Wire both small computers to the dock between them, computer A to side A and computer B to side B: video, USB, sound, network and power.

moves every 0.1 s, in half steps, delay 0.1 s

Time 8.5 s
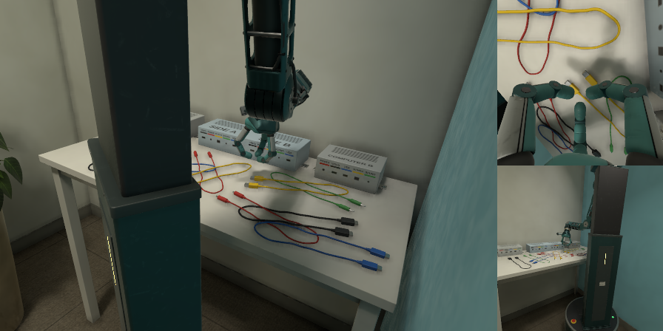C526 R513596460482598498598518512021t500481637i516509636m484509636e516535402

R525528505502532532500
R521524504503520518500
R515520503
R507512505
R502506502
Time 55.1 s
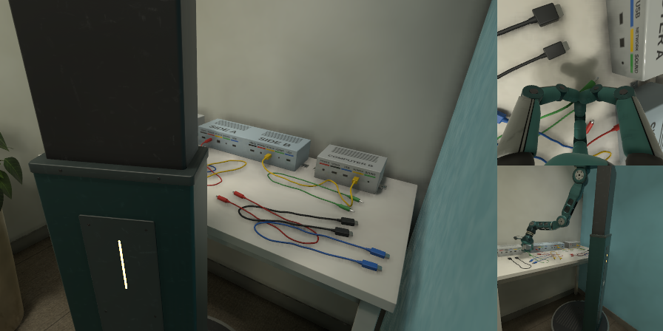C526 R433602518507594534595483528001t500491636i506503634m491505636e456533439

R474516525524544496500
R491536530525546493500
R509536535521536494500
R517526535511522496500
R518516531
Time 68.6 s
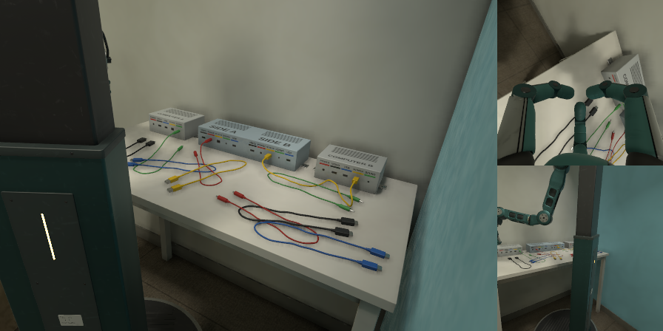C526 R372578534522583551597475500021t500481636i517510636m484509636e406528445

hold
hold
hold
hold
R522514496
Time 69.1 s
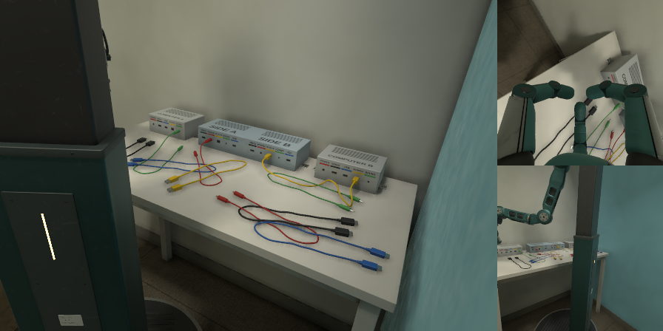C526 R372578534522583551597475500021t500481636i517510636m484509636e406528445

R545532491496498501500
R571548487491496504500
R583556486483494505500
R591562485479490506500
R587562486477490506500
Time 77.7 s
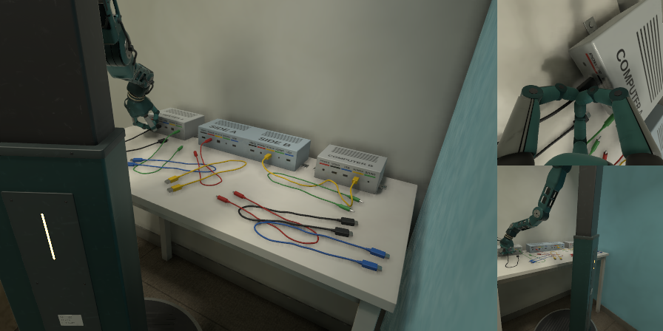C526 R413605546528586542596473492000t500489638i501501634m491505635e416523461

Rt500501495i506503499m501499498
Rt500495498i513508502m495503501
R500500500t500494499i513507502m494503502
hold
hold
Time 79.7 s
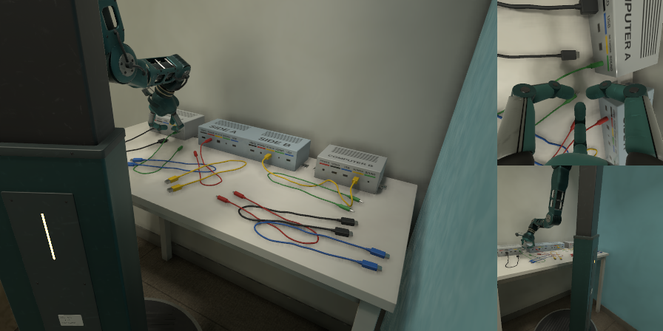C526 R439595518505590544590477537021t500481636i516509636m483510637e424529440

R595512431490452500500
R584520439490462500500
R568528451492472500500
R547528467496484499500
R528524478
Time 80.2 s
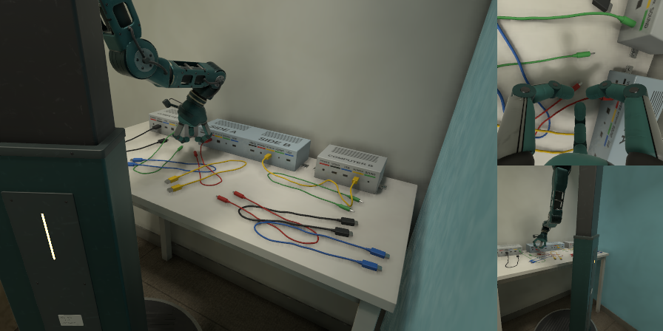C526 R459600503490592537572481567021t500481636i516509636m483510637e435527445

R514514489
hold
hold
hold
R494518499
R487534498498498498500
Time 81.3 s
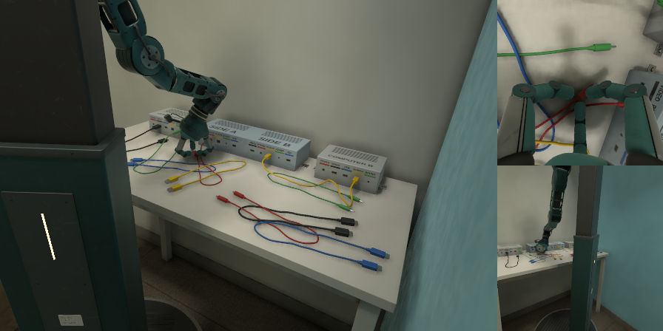C526 R460611500490593535571481568021t500481636i516509636m483510637e438525448

R509508502
R511504504
R509506502t500503500i498499500m501499501
R507508503t500501500i499499500m501500500
R504510499t500503498i496497498m504498498
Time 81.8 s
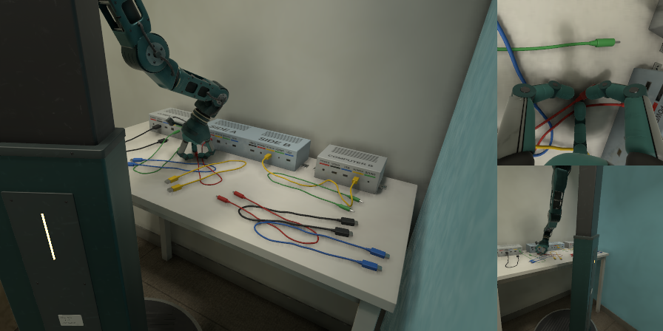C526 R461613501490593536571481568020t500482636i516509636m484509636e441523450

Rt500506497i492495496m507496495
hold
Rt500505498i493496498m506496497
Rt500504498i495497499m507496496
R496504499i496498500m507496496
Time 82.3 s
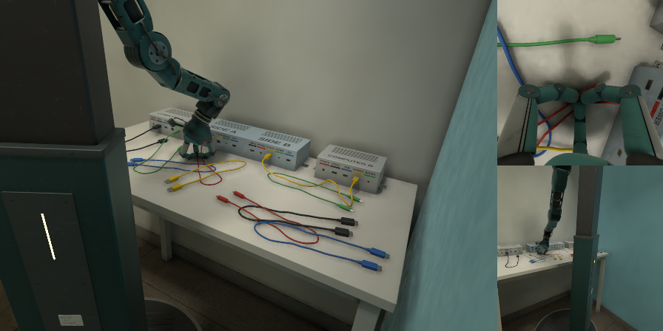C526 R462614501490593536571481568005t500488633i508505630m489506633e442523451

Rt500504498i497498501m507496496
Rt500505498
R498500500i497498501m507496496
R498492500t500505497m508495495
R498482500t500506497i496498500
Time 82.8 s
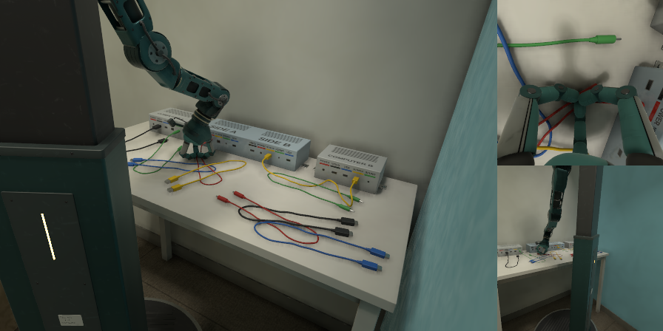C526 R462614501490593536571481568002t500489635i506503630m491505634e442523451

R498468500m509495494
R498454500t500505498i496498499m507496496
R498456500t500504498i497499499m506497496
R500466500t500505497i496498498m507496495
R500482500t500505497i497498498m507496495
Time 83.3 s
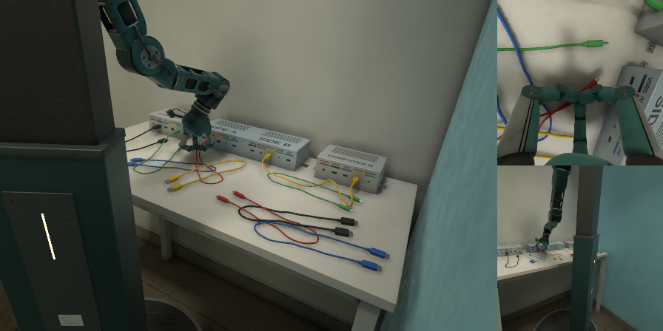C526 R462606501490593536571481568001t500490635i506503633m491505636e438525447

hold
hold
hold
hold
hold
hold
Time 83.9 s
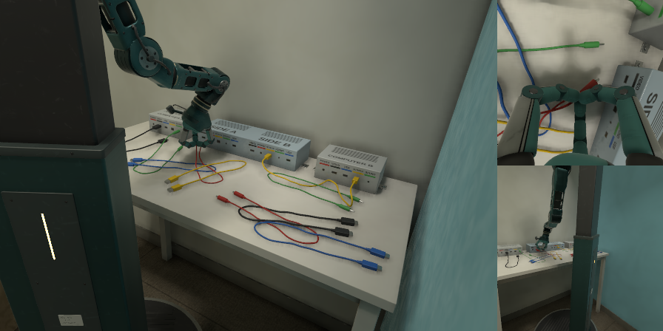C526 R462603501490593535571481568001t500490636i506503633m491505636e438526447

hold
hold
hold
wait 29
R484482501502502500500
R462466505502504500500
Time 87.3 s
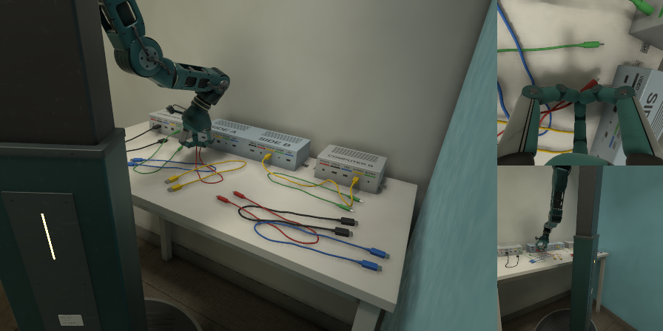C526 R462603501490593536571481568001t500490636i506503633m491505636e438526447

R427462510502510500500
R397470515502518502500m507496495
R377484517505524503500i495497497m508495494
R371494518507528503500t500506496m509495494
R371500518507532503500t500507496i493496496m510494493
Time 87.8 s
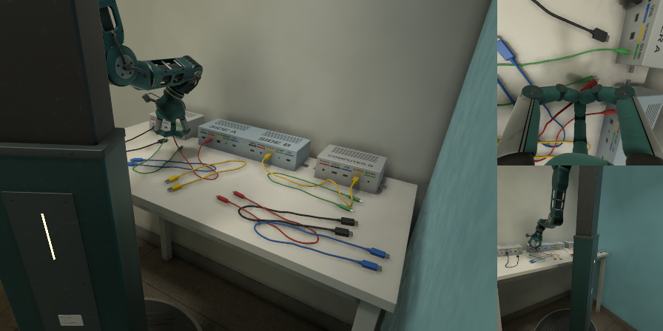C526 R439596505496592539580480557001t500490636i506503633m491505636e425530437

R372502520507534503500t500507495m510494492
R372502522509534502500t500508495i493496495
R373502528508536500500
R377504539508536500500
R388504556508534500500
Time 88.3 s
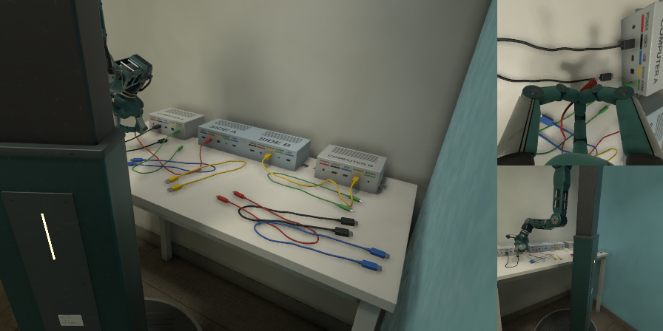C526 R407596511509590543593477529000t500491636i505503634m492505636e417531426

R420502584509534502500
R459506605508532500500
R505518611508528500500
R537532599506524499500
R545538575504518499500
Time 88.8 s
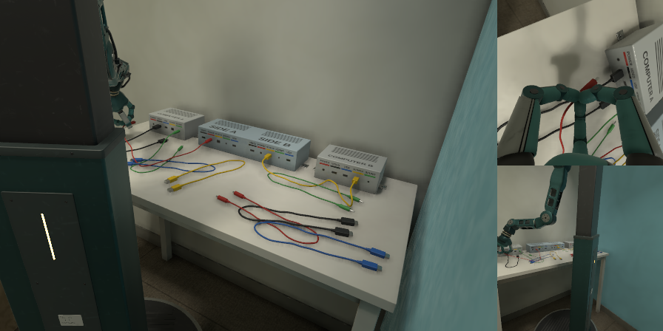C526 R395599534521587544597476500000t500491636i505503634m492505636e413529443

R535536554504512499500
R524526538502506500500
R516512530
R509504517t500507495i494497496m509495493
Rt500506496i496497497m508496494
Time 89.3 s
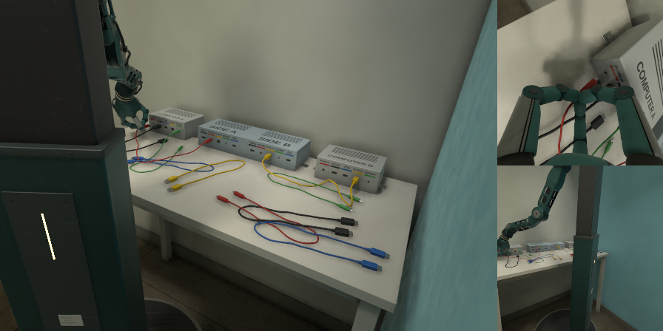C526 R402606546525586544597476492000t500491636i505503634m492505636e412523459

hold
hold
hold
hold
R505500505502504502500
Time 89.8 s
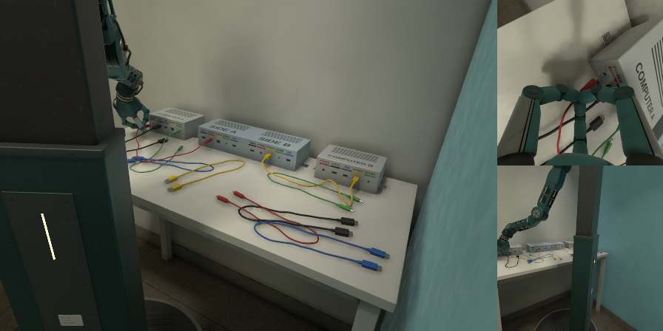C526 R403606546525586544597476492000t500491636i505503634m492505636e412523460

R508500509505508503500
R510500510
R508500511504504501500
R506498511
R504498509
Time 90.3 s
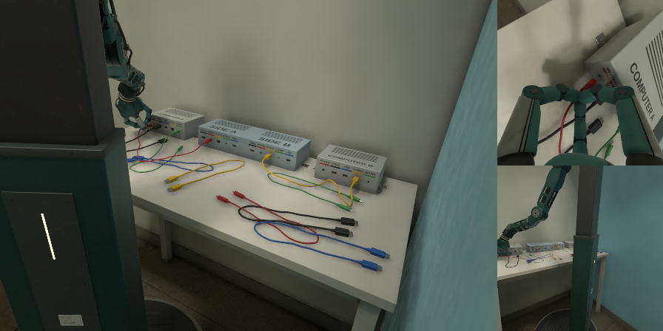C526 R404606548526585545597477488000t500491636i505503634m492505636e413523461

R506500509
R506500511
Ri495497497m508495494
R503498507t500507495i494497496m509495493
Rt500508495i493496495m510494492
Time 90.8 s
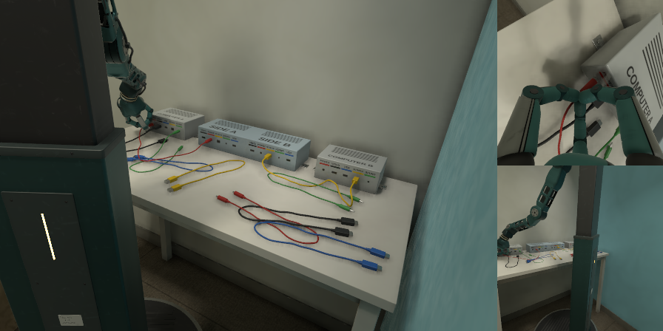C526 R405606549526585545597478487000t500491636i505503634m492505637e413522463

Rm511494492
Rt500510493i491495492m513493489
R506498511t500514489i485491487m519489483
R509498517t500516488i484491485m520488481
R512496520
R515496524t500516487i483490484
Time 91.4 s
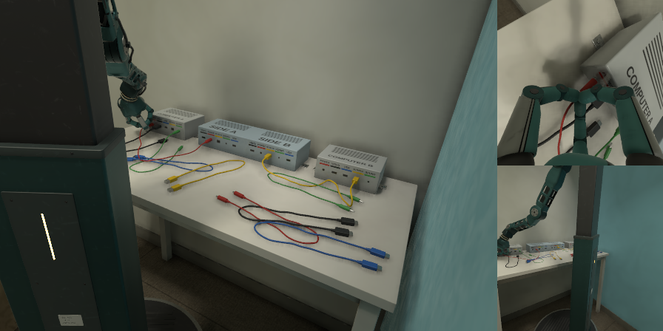C526 R405606550526586545597478488000t500491636i505503634m492505637e413521464

R517496525
R517494527
R518494529
R517494525
R511496516
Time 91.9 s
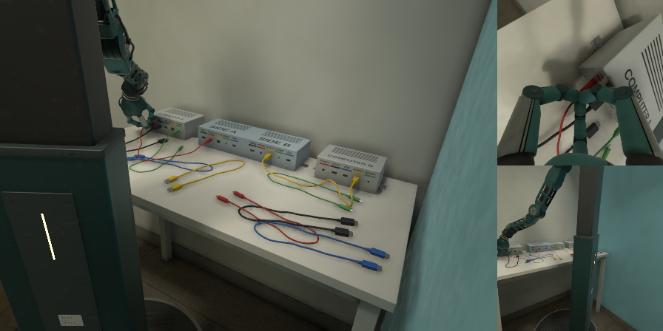C526 R406606551525586544597478488000t500491636i505503634m491505637e413519467

R503498507
R500498500
R497500496
R497500496m521488480
hold
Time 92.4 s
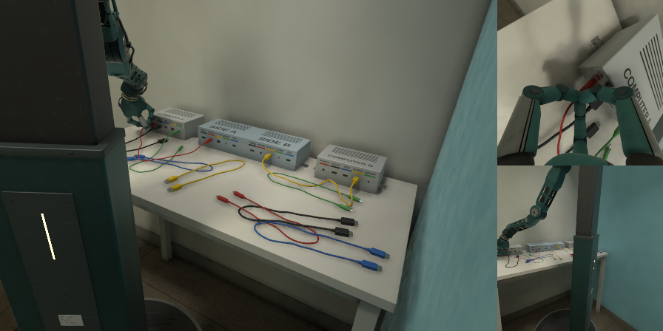C526 R406606551526585545597478487000t500491637i505503634m492505637e413521464

Rt500515488i485491486m519489482
Rt500514489i485492487m518489483
R497502496t500516488i484491485m520488481
Rt500517486i483490483m521488479
Rt500516487i483490484m521488480
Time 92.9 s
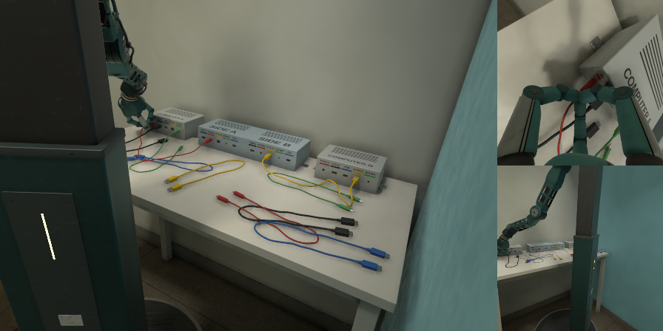C526 R406606550526585546597477487000t500491637i505503635m492505637e413521464

R499500496t500511490i489493489m515491485
Rt500500496i500500497m503498494
Rt500493499i509505501m494503498
Rt500491500i510506502m493504500
Rm491505502
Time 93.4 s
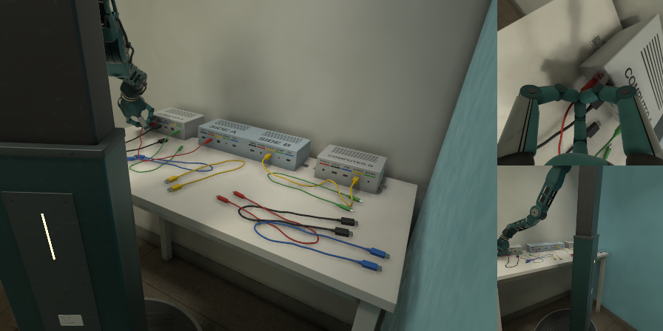C526 R405606550526585546597478487007t500487635i509505634m491505634e413521464

Rt500497501m493504502
Rm494503502
Rm495503502
R497498493
R493492485t500499500i501501500m495503502
R489476476
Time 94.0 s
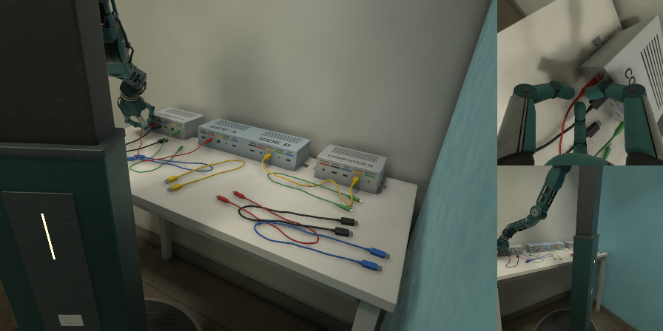C526 R405605550526585546597477488020t500482637i515509636m484509636e413522463

R489460472
R508458468500498500500m501499500
R534466465498496500500m503498499
R566478453494488501500
R586486439490478502500
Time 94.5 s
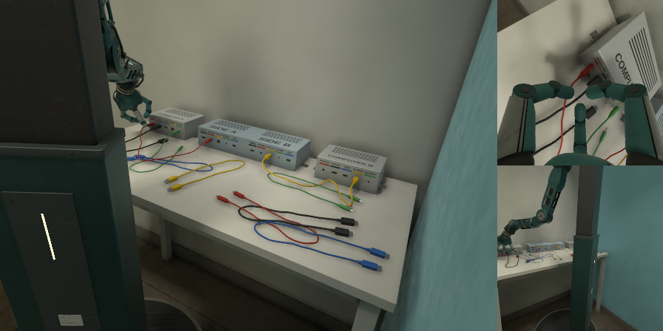C526 R406597542525586545597478489023t500481637i516509636m481511637e414527450

R597492431486470503500
R598496428484466503500
R599504430482464503500
R595512431482466501500
R583522442486472501500
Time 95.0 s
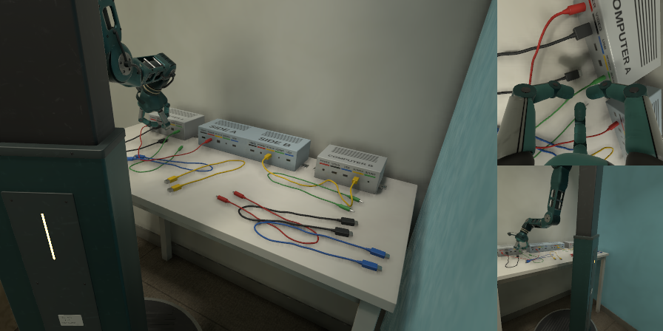C526 R429596524511591540597481517022t500481637i516509636m483510637e422529442

R568528452490480500500
R549530466494490499500
R530524478
R514514489498500498500
R504506497
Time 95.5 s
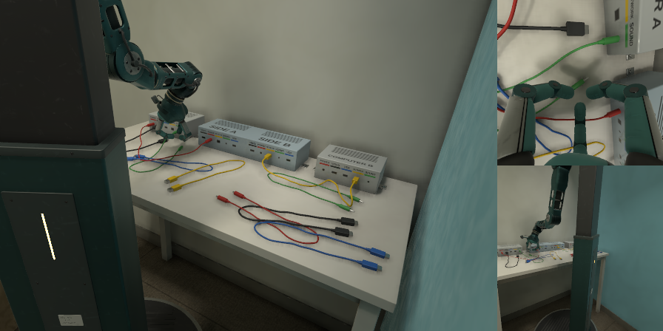C526 R445602513504594535593484533022t500481637i516510636m483510637e427529443

hold
hold
R500520500
R500540500500502498500
R498548500
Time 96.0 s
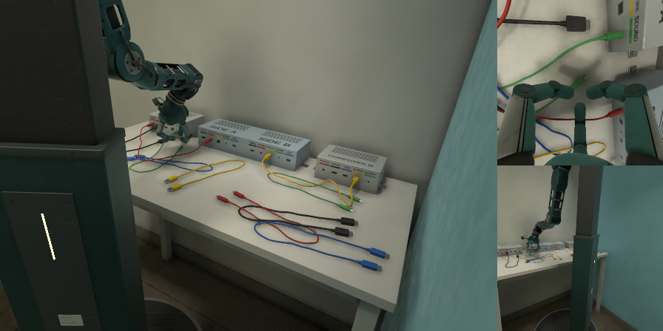C526 R445604512505594534593483533022t500481637i516510636m483510637e428528443

R498542502
R498530502
R500518500t500503500i498499500m503498500
R500510500t500501499i499499499m502499499
R500506498t500503498i495497497m505497497
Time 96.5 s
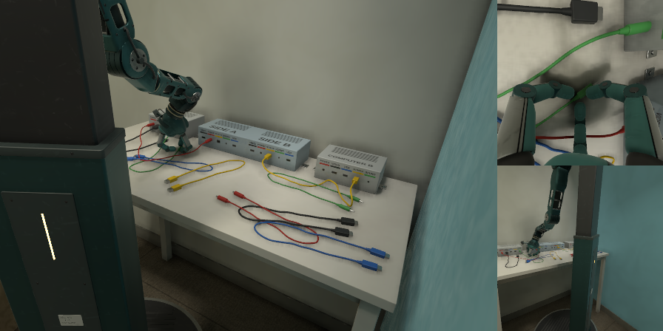C526 R445613513506594534593482532021t500482637i516509636m484510637e429527447

R500506498t500506496i492495495m508495494
Rt500507496i490494495m509495494
hold
Rt500505498i496498499m506496497
R498502498t500506497i499499501
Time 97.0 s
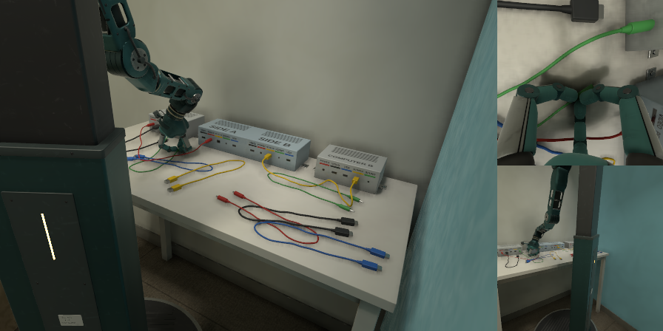C526 R445614513506594534593482532005t500487634i507504630m490506633e430527447

Rt500507497i499499502m506496497
R498500498t500507496m507495497
R500498500t500507496i498499502m508495496
R500492500t500508495m508494495
R500484500i497498500m509494494
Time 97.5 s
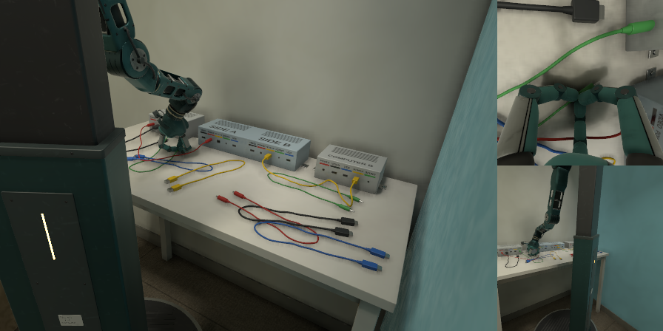C526 R445614512506594534593482532003t500488636i506503631m491505634e429527447

R500468500t500509493m509493493
R500456500t500506496m506496496
R500456500
R500466500
R500482500t500506496m507496496
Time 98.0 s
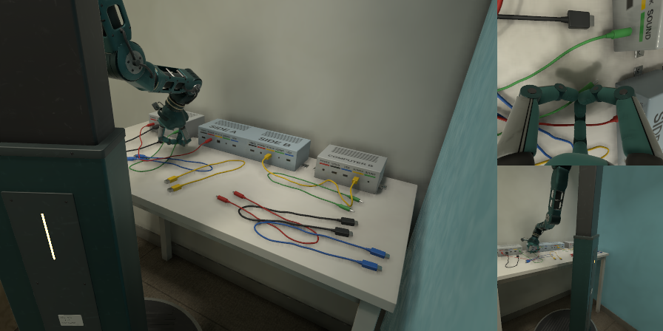C526 R445606512506594534593482532002t500489636i505503633m491505635e428528444

hold
R500500500
hold
R504496497500502500500
R520478488
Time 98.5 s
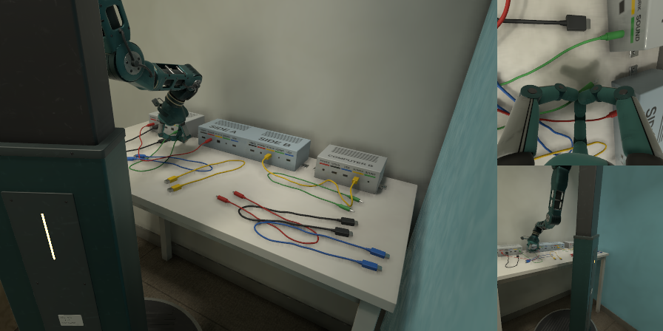C526 R445603512506594534593482532002t500489637i505503633m491505636e427529443

R541462472502506500500
R574462451508516499500
R599478432511526496500t500507496i496498498m508495495
R613498428515532493500t500508495i495497497m509495494
R610516438515534493500t500509494i494497496m510494493
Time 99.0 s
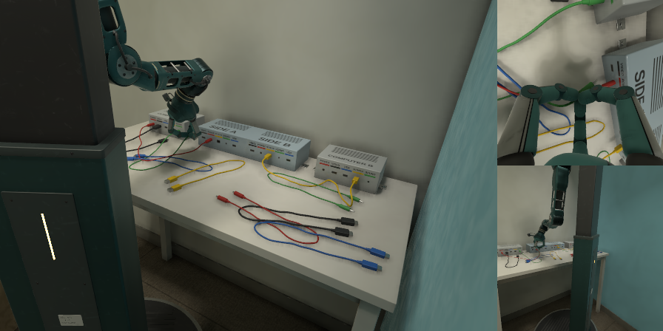C526 R459597503511592537596480521002t500489637i505503633m491505636e427530436

R589538477513530493500m511494492
R562552515507522495500
R537540536503512495500
R523520534
R512506522
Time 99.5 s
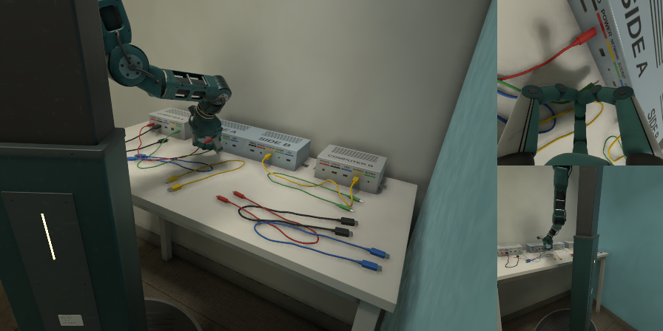C526 R479605499523588542597475498001t500489637i505503633m491505636e433529436

Rt500507495i497498498m508495495
hold
hold
R501500504498498498500
R504500509498496498500
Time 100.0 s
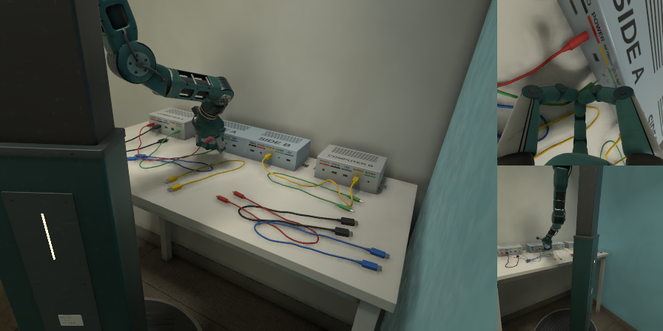C526 R481606502524587542597475498001t500490637i505503634m491505637e436528439

R507498513498494498500
R506500511
R506500509
R503500507
R506498509
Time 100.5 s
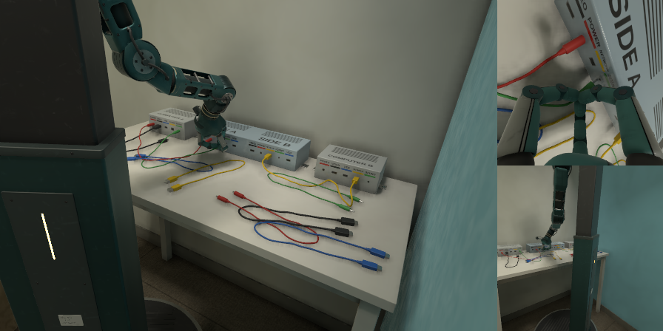C526 R482606504524588541596474501001t500490637i505503634m491505637e438527441

R506498511
R508498511t500507495i495497497m509495493
Rt500508494i494497496m510494492
Rt500509494i493496495m511493491
hold
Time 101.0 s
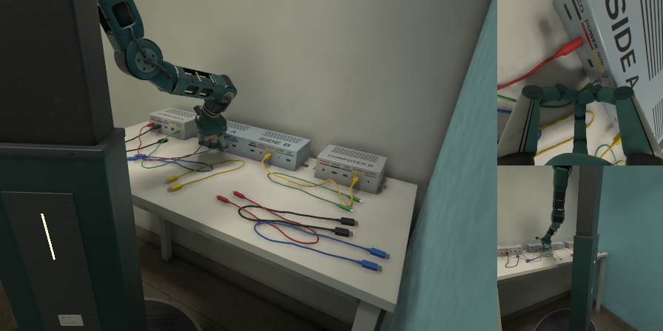C526 R482605505523588541597474501001t500490637i505503633m491505637e439526442

hold
hold
hold
hold
hold
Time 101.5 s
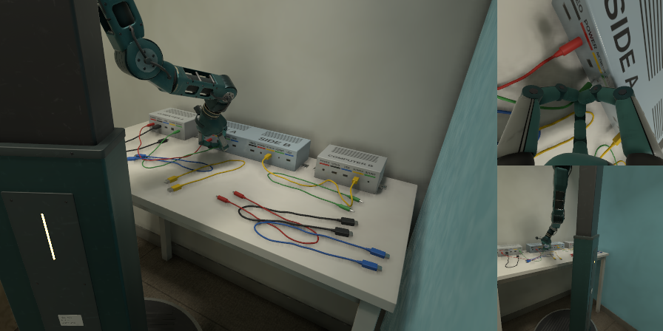C526 R483605505523588541597474501001t500490637i505503634m491505637e439526442

hold
hold
R500500502
hold
Rt500507496i496498498m509495494
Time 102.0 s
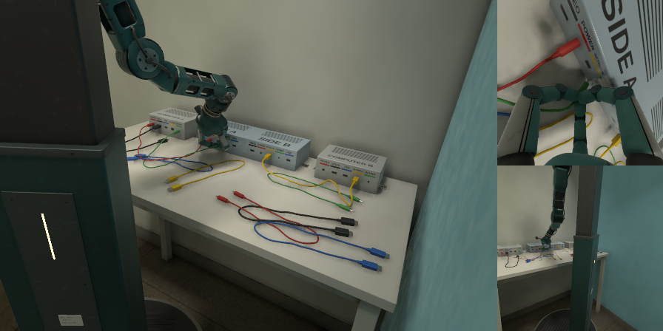C526 R483605506524588541596474501001t500490637i505503634m491505637e439526443

R499500496t500508495i495497496m510494493
R493500487t500509494i494496495m511494491
R488500478t500508494i494497496m510494492
R485500476t500507495i496497497m509495493
R488500480
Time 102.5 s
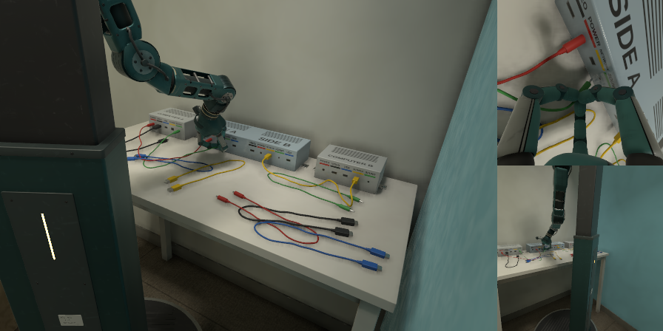C526 R482605503524588542596474501001t500490637i505503634m491505637e437527441

hold
Ri495497496
Rm510494493
Rt500508495
Ri494497496m510494492
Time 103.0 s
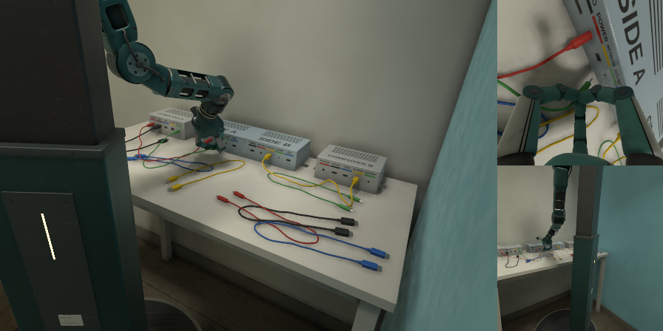C526 R481605501524588541596474501001t500490637i505503634m491505637e435528439

Rt500508494
hold
Ri493496495m511494492
Rt500509494
Rm511494491
hold
Rt500509493m512493490
